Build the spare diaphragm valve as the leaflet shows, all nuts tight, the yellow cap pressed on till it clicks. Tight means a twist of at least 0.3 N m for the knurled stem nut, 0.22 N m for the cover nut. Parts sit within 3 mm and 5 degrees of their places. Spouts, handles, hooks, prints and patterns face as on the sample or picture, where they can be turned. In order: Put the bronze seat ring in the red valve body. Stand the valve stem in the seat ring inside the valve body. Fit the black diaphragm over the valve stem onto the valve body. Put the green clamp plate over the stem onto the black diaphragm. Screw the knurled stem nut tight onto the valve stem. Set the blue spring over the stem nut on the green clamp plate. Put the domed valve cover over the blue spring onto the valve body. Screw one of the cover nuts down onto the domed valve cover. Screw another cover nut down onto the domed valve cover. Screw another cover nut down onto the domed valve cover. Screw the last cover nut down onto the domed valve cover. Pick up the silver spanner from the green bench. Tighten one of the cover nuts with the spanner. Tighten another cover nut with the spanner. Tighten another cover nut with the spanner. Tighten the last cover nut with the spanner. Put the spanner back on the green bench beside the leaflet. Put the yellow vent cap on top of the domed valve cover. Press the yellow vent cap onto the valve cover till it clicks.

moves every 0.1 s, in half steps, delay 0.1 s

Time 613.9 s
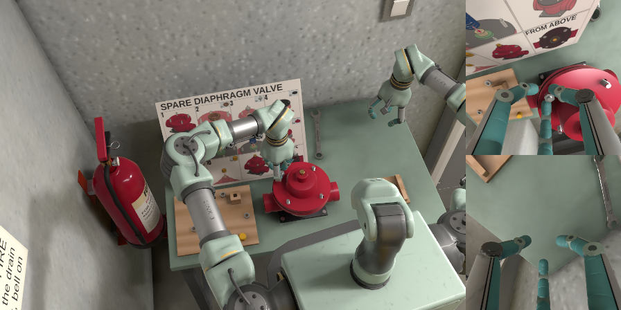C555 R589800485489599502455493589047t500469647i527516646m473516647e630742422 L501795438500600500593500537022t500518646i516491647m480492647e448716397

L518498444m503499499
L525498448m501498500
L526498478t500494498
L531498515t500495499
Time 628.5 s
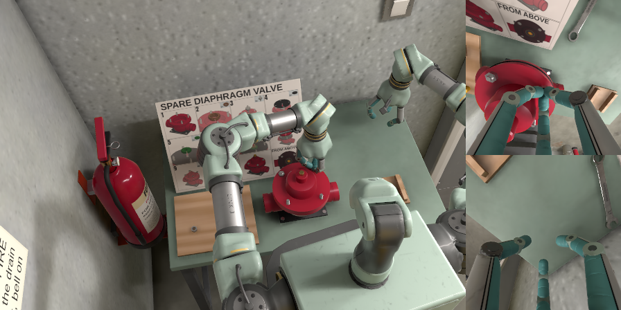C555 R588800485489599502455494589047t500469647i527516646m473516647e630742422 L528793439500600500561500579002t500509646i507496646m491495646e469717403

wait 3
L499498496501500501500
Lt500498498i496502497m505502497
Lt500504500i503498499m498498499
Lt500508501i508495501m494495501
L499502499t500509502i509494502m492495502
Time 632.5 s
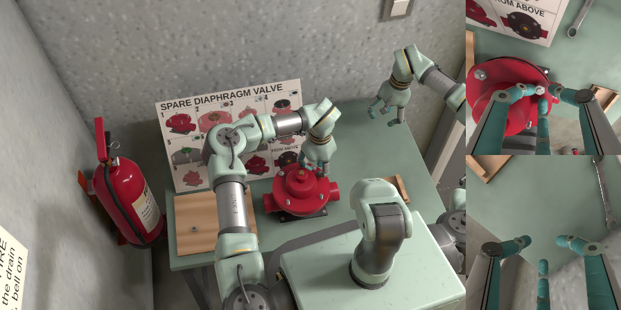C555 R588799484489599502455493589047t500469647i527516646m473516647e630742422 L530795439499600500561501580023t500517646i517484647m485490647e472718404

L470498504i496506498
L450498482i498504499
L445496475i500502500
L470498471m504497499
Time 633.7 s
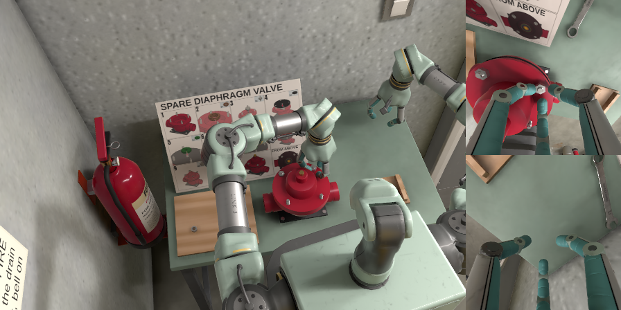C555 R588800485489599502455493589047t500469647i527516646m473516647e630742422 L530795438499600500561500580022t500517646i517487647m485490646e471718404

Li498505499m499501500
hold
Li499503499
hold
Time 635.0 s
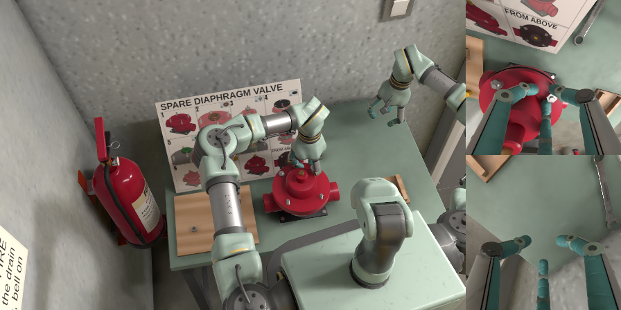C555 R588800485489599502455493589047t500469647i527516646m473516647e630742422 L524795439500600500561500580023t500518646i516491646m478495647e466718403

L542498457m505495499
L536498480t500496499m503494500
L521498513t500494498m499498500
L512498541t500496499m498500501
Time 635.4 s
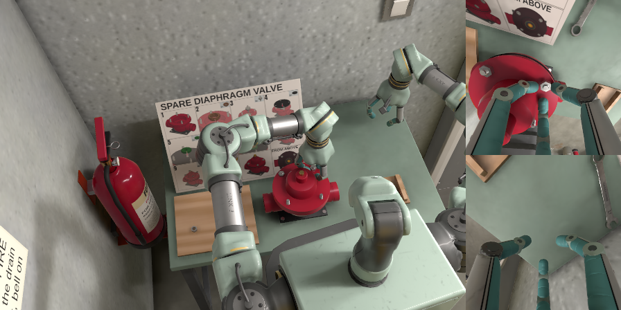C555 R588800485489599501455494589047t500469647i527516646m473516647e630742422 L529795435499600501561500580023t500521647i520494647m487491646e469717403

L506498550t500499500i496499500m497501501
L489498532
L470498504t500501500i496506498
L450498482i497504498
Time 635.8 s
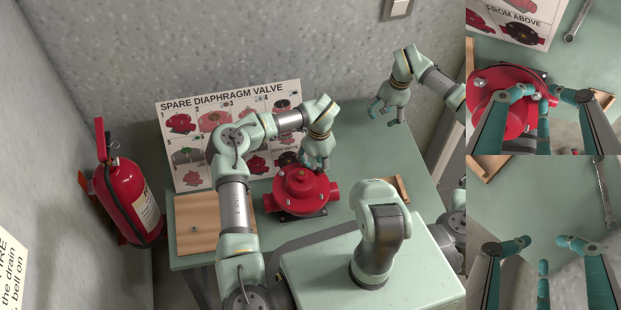C555 R588800485489599502455493589047t500469647i527516646m473516647e630742422 L530795442500600500561500580022t500518646i517487648m484491647e474718404

L445496475i500502499
L470498471m504498499
L505498468m507498498
L535500461m508495498
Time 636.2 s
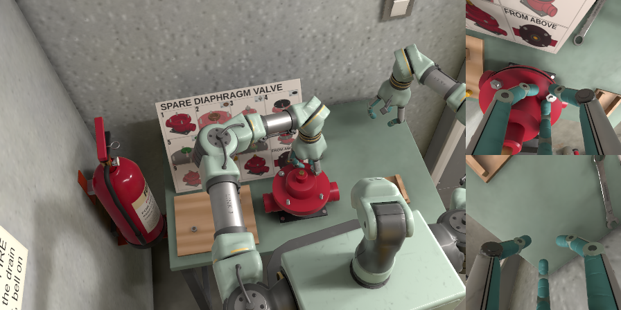C555 R588800485489599502455493589047t500469647i527516646m473516647e630742422 L524795439500600500561500580022t500518646i515491646m478495647e466717403

L543498459i501499500m506492499e528512506
L539500477t500496499i501499501
L520498512t500493499m499499501
L513498540t500496499i496498500m497501501
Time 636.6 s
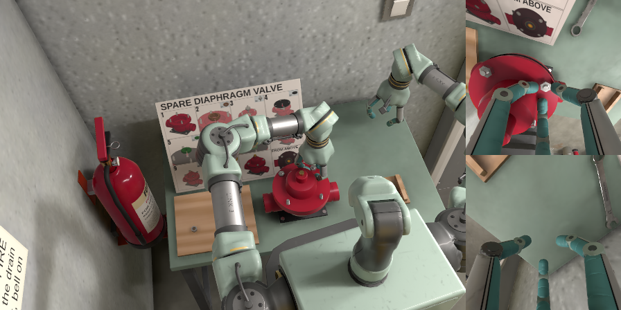C555 R588800485489599501455494589047t500469647i527516646m473516647e630742422 L529795435499600500561500580023t500521647i520493647m487490645e469718403

L506496550t500499500i496499499
L489498532t500501500
L470498506i496506498
L451500483i497505499
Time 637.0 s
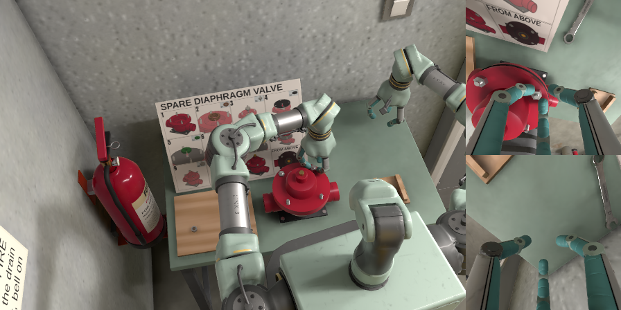C555 R588800485489599502455493589047t500469647i527516646m473516647e630742422 L531795441499600500561500580023t500517647i517485648m484491646e474719404

L445496475i500502500
L470498471m504498500
L505498468m507498499
L535498461i501500500m508495499
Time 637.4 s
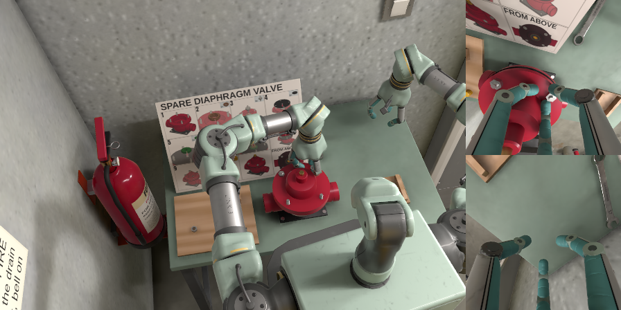C555 R589800485489599502455493589047t500469647i527516646m473516647e630742422 L524795439500600500561500579022t500518647i515491646m479493647e465718403

L543498459m506493500
L537498478m503494500
L520498512t500493497m499499500
L512498538m498501500
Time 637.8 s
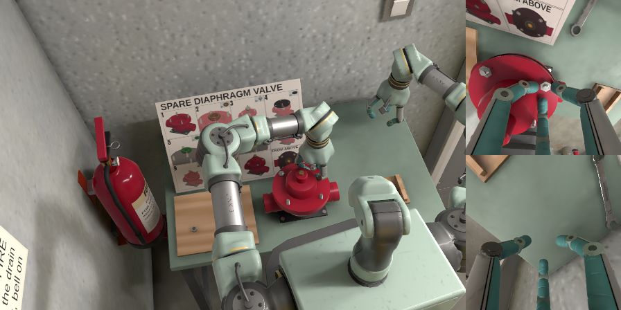C555 R588800485489599501455494589047t500469647i527516646m473516647e630742422 L529795435499600500561500579023t500521647i520493647m487490646e469718403

L506498550t500499500i497499500m497501501
L489498532t500501501i498504499
L470498506i496506498m499500500
L451498483i497504498
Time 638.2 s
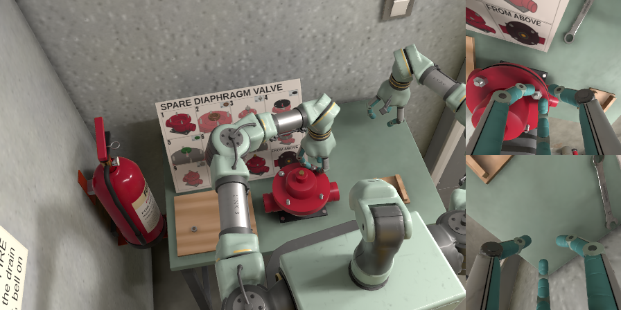C555 R588800485489599502455493589047t500469647i527516646m473516647e630742422 L530795442500600500561500579022t500518646i517487648m484490647e474719404

L445496475i500502500
L470498471m504498500
L505498468i501500501m507498499
L535498461i501500500m507495499
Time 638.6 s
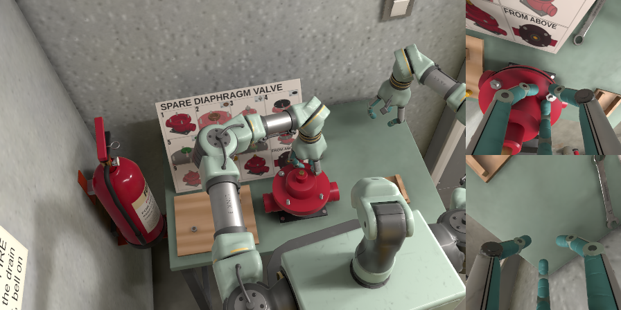C555 R588800485489599502455493589047t500469647i527516646m473516647e630742422 L524795439500600500561500580022t500518647i515491646m479495647e465718403

L545498457m505493500
L539500477m503494500
L518500510t500494498m499499500
L504498530
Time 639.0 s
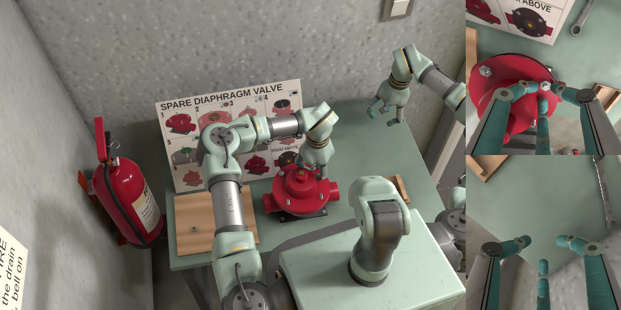C555 R588800485489599501455494589047t500469647i527516646m473516647e630742422 L529795435499600501561500579023t500520647i520494647m487490646e469718403

L495498532t500500499i496499499m497501500
L494498522t500501500i497502499
L495498513i498504499
Li498505499
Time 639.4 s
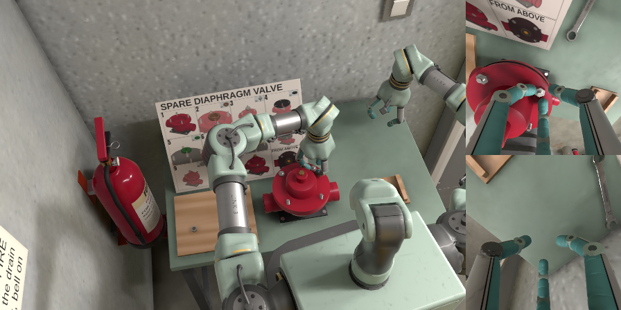C555 R588800485489599502455493589047t500469647i527516646m473516647e630742422 L530795439499600500561500580022t500518646i516487647m485490646e472718404

hold
hold
hold
hold
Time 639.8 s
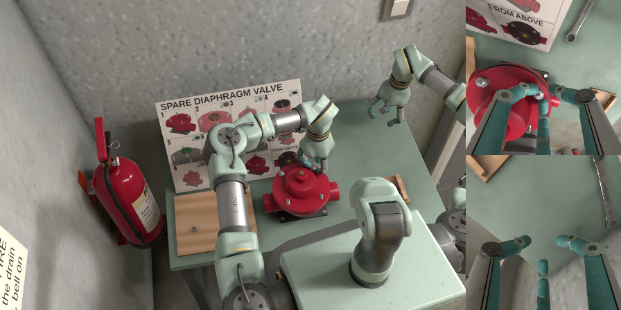C555 R588800485489599502455493589047t500469647i527516646m473516647e630742422 L530795440500600500561500579021t500519646i516491646m484490646e472718404

L489498497
L476498498
L459498492i499500500
L454498486i501499500m501500500
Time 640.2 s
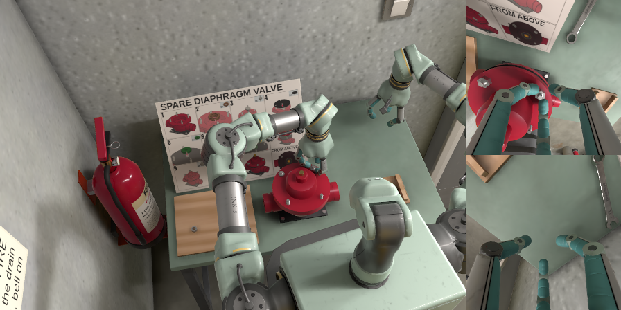C555 R588800485489599502455493589047t500469647i527516646m473516647e630742422 L528795440500600500561500579021t500519646i515492646m483491646e471718403

L475498477m504499500
L509498469m505500499
L534498460
L542498457m503495500
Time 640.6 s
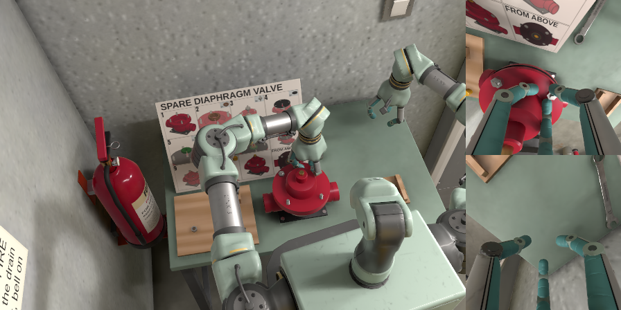C555 R588800485489599501455494589047t500469647i527516646m473516647e630742422 L524795438500600500560500580020t500519647i516491646m482496646e466717403

L536500477t500497499m502495500
L520502512t500495499m499498501
L505500531i496498500m498500501
L495500532t500499500i496498500
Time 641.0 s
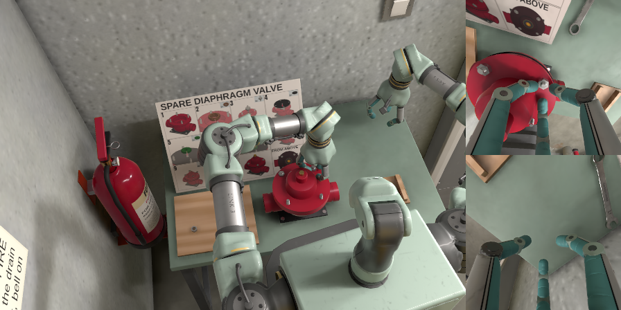C555 R588800485489599502455493589047t500469647i527516646m473516647e630742422 L530795436500600500561500579022t500519647i519492647m486490646e470718403

L494498522t500501500i497502500
Lt500501500
L499498501i498504499
hold
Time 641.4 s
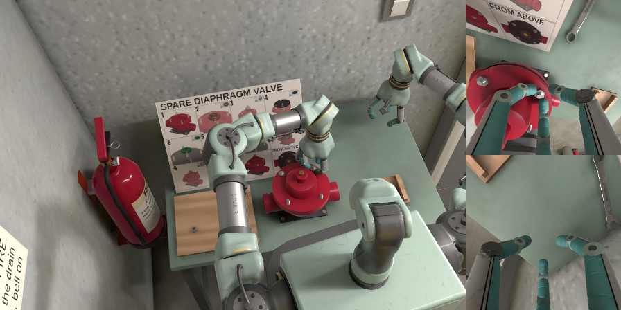C555 R588800485489599501455494589047t500469647i527516646m473516647e630742422 L529795440500600500561500579021t500518647i516488647m484491647e472718404

Li499503499
Li499503499
hold
L500488497t500502500i501500499m498499500
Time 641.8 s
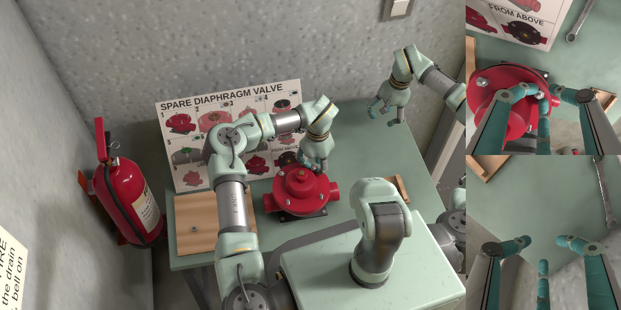C555 R588800485489599502455493589047t500469647i527516646m473516647e630742422 L529795440500600500561500579021t500519647i516492647m484491647e472718404

L500470497i501499499
L497438497
L492408497i501498500
L470392495500502500500i501498501
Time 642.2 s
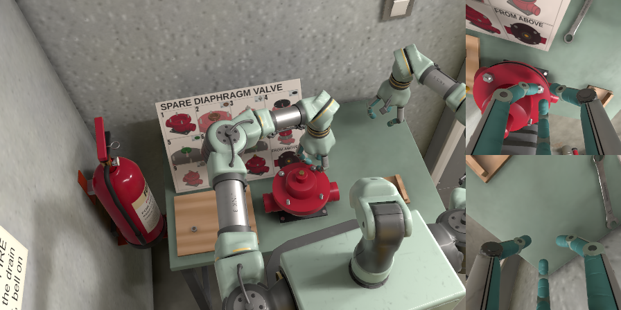C555 R588800485489599501455494589047t500469647i527516646m473516647e630742422 L530790440500600500561500579024t500520647i517491646m482490647e472715403

L442400492
L408428491
L386460490500502500500
L372484490
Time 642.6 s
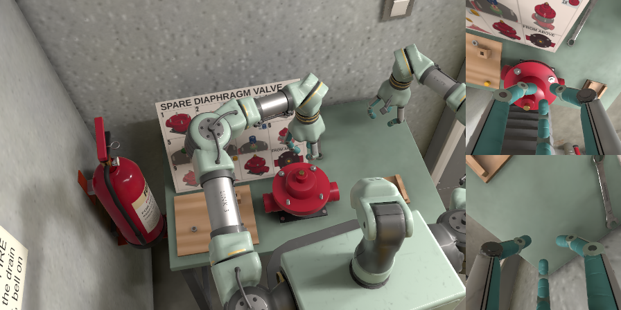C555 R588800485489599502455493589047t500469647i527516646m473516647e630742422 L519774440500600500561500579025t500520647i518490647m482490647e464704400

L367496488
L367498488500502500500
L369498487
L369498487500504500500
